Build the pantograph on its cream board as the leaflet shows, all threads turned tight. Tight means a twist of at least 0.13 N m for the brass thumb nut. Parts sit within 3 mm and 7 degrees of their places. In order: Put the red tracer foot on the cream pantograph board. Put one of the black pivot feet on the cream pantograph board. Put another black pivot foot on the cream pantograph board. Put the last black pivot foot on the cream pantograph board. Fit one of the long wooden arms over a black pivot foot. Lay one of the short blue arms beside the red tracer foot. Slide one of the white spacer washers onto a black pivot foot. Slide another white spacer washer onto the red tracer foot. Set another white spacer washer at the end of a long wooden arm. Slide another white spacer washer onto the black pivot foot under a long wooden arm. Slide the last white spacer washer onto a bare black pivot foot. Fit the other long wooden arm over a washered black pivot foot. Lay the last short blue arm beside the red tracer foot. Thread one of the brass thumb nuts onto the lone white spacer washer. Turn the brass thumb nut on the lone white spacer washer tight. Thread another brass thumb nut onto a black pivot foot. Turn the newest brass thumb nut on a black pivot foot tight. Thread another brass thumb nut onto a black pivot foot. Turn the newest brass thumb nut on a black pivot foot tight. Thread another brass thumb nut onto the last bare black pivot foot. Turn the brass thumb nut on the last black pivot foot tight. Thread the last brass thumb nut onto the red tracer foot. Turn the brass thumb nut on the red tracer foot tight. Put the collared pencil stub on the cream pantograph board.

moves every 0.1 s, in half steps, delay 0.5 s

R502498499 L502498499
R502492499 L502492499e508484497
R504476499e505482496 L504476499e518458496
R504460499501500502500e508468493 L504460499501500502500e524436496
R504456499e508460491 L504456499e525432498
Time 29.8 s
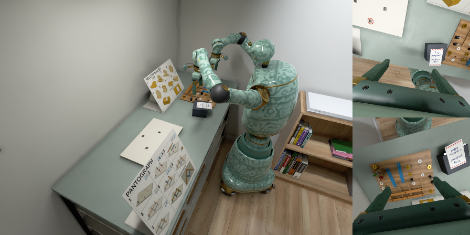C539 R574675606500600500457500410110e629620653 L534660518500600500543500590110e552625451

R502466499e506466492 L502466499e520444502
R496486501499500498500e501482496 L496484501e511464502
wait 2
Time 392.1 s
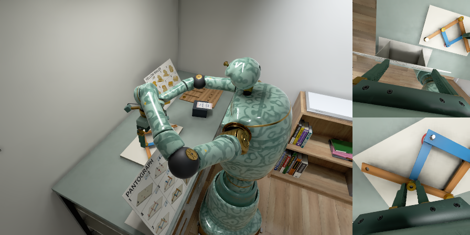C539 R472722494499600500441499419024e536647523 L472651402500600500543500590110e505615340

R503498501500616500500
R503498501500614500500
R503498501499614498500
R503498501499614498500
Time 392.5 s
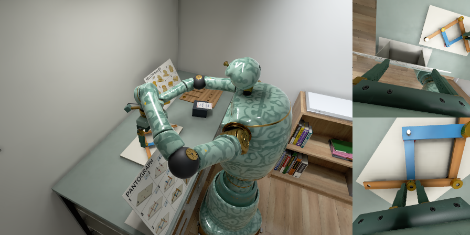C539 R472722493499600500405499469024e536649523 L472651402500600500543500590110e505615340

R503498501500614500500
R503498501500614500500
R503498501500614500500
R503498501499616498500
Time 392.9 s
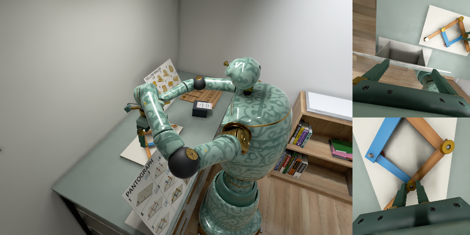C539 R472722493499600500413499549024e536651524 L472651402500600500543500590110e505614340

R503498501499614498500e502516499
R504498499502612499500
R504500499502616499500
R502498499500614500500
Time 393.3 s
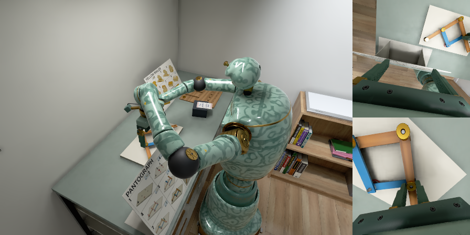C539 R471722494499600500477500597024e537652524 L472651402500600500543500590110e505614340

R503498501497616499500
R503498501499614498500
R502498499500614500500
R504498499500614500500
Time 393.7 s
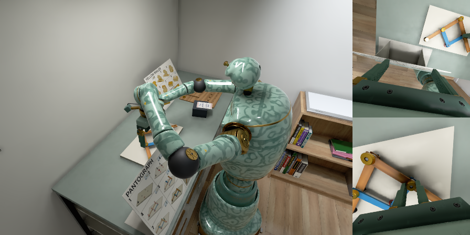C539 R471722494499600501556500583024e537655524 L472651402500600500543500590110e505614340

R502498499500614500500
R502500499499614498500
R502500499499616498500e503520495
R502498499500614500500
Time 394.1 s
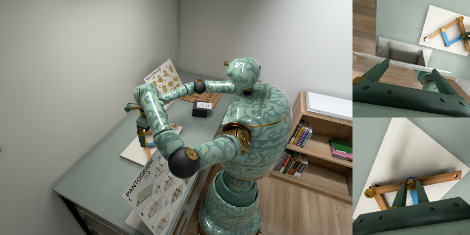C539 R471722494500600500599500514024e537658524 L472651402500600500543500590110e505614340

R502498499500610500500
R502498499498582501500
R502498499498548501510
R502498499500522500507
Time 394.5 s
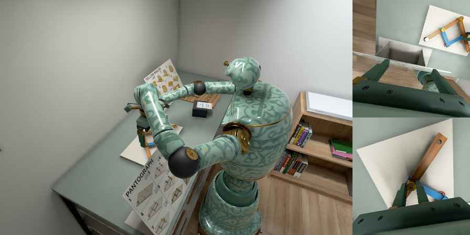C539 R472722494500600501578501437024e538661523 L472651402500600500543500590110e505615340

hold
hold
R500500500500492500500
R500500500500456500500
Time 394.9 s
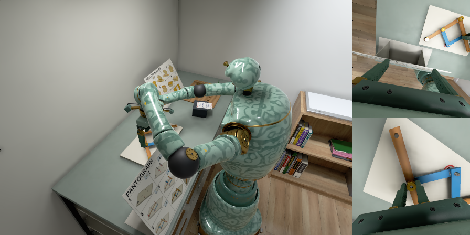C539 R472722494499600500521500402024e538663523 L472651402500600500543500590110e505615340

R502500499500416500500
R501498502500396500500
R501498502500392500500
R500498500500392500500
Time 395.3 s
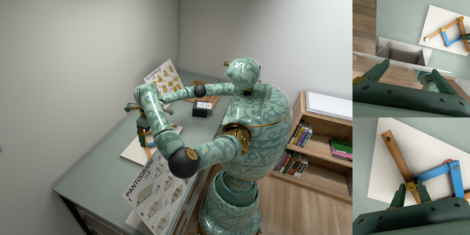C539 R472722493500600501515501401031e538663523 L472651402500600500543500590110e505615341

R502498499500390500500
R502498499500392500500
R500498500500392500500
R500498500500392500500
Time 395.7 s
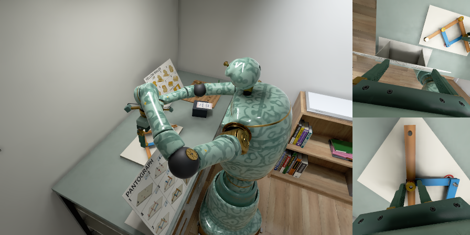C539 R472722494500600501568501427031e538660524 L472651402500600500543500590110e505615340

R502500499500392500500
R502498499500392500500
R500498500500392500500
R500498500500392500500
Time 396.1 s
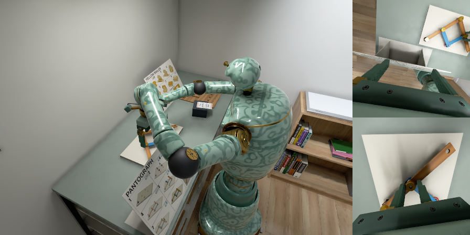C539 R472722494500600500600500496031e537657524 L472651402500600500543500590110e505615340

R502500499500392500500
R502500499500392500500e503498501
R500498500498400501500
R500498500498436501500
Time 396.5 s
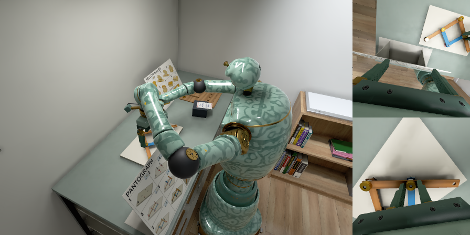C539 R472722494500600500573500568031e537654524 L472651402500600500543500590110e505615340

R502498499500474500500
hold
R500500500500500500485
R500500500
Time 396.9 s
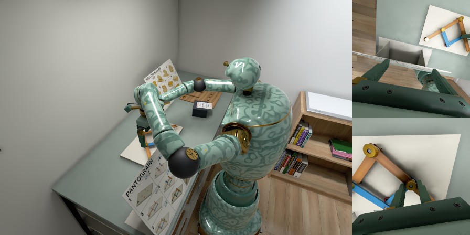C539 R472722493500600500504500600031e536653524 L472651402500600500543500590110e505614340

hold
hold
hold
hold
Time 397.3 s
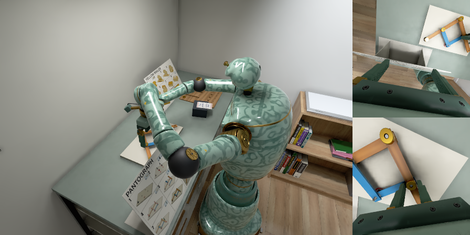C539 R472722493500600500484500599031e536653524 L472651402500600500543500590110e505615340

R502498499500542500490
R502498499500582500500
R502498499500600500500
R503498501500600500500
R503498501500600500500
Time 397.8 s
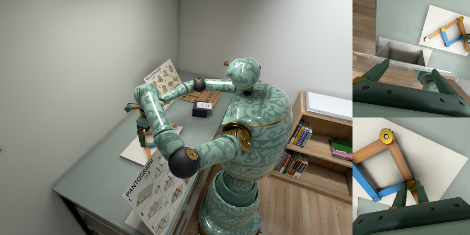C539 R472722494500600500484500599024e536653524 L472651402500600500543500590110e505615340

R501498502500600500500
R503498501500602500500
R503498501500602500500
R503498501501600497500
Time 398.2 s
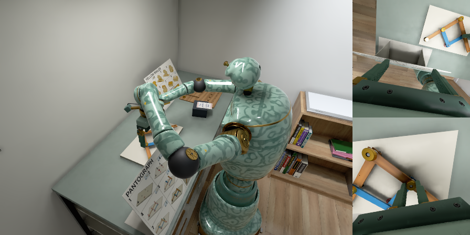C539 R472722493499600500547500588024e537654524 L472651402500600500543500590110e505615340

R503498501501600497500
R503498501500600500500
R503498501500600500500e504520499
R503498501500600500500
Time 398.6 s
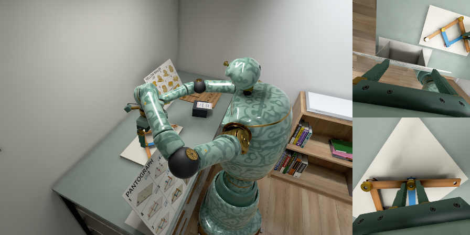C539 R472722493499600500594501535024e537657525 L472651402500600500543500590110e505615340

R503498501500598500500
R502498499500574500500
R502498499500546500500
R502500499500522500500
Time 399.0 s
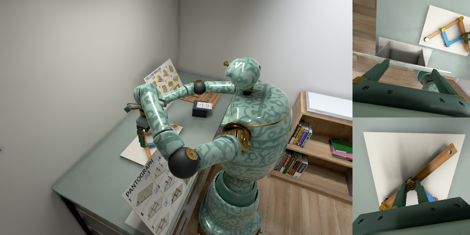C539 R471722493499600500593501464024e537659524 L472651402500600500543500590110e505615340

hold
hold
R502498499500502500510
hold
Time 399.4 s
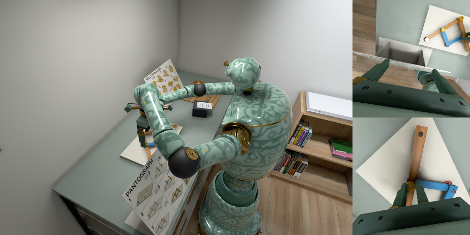C539 R472722494499600501561501421022e538662523 L472651402500600500543500590110e505615341

hold
hold
R500498500
R500484500
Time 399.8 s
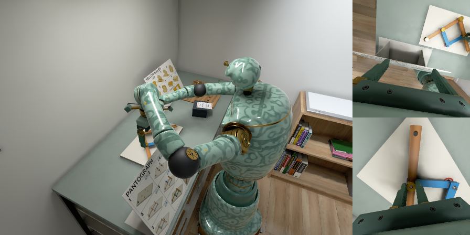C539 R472722494499600501559501419024e538662523 L472651402500600500543500590110e505615340

R501468502
R505458509500492500500
R511460521500480500500
R524476551500456500500
R534490581499432498500
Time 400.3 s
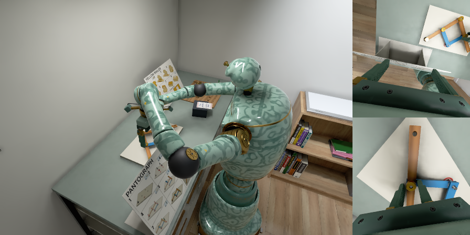C539 R472722494500600501559501419032e538661523 L472651402500600500543500590110e505615340

R543498602499414498500
R546498611500404500500
R549500614500400500500
R549500614499400498500
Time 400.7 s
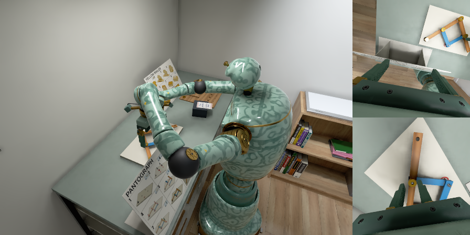C539 R473714497499600501567501425032e540657530 L472651402500600500543500590110e505615340

R548498617499398498500
R548498617500398500500
R550498616502398499500
R550500616502398499500
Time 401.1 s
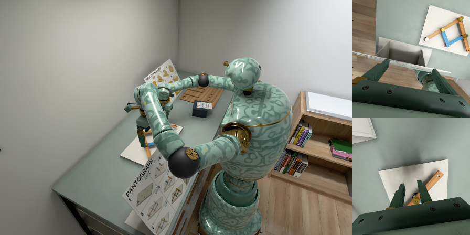C539 R482714518499600500598501479032e551653549 L472651402500600500543500590110e505615340

R548502617500398500500
R548508617500398500500
R549514614500400500500
R549522614500398500500
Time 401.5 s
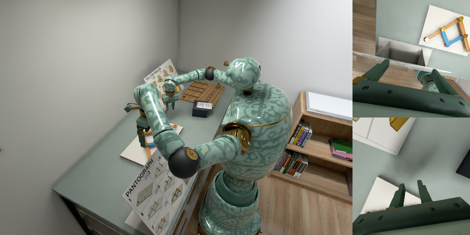C539 R492714543500600500586500551032e564649561 L472651402500600500543500590110e505615340

R548528617500398500500
R548530617503398501500
R546528611503402501500
R543524602502410499500
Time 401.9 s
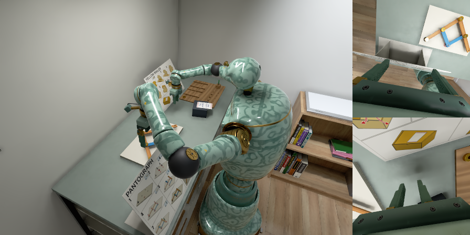C539 R502715568500600500530500595032e575646568 L473651402500600500543500590110e505615340

R531518574502432499500
R520512548500456500500
R510504522500478500500
hold
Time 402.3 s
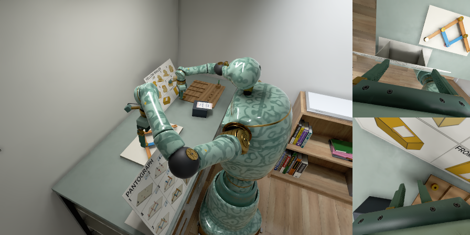C539 R512721592500600500459500591032e580648570 L472651402500600500543500590110e505615340

hold
R499498498
hold
hold
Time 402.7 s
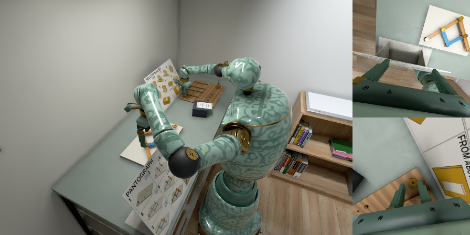C539 R518724607500600500425500566032e578651569 L472651402500600500543500590110e505615340

hold
R499500498
hold
hold
